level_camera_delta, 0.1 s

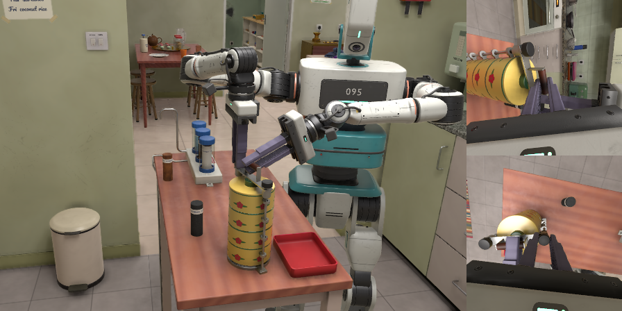R 26 428 1086, 0 100 0, -25 0 97, 25. L 51 417 1030, -84 43 -32, -38 -90 -20, 15. Base. Camera 682, 1 36 93, 100 -3 0

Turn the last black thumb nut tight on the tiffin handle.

R500500499500503500515 L500500500500499500495 B500500500
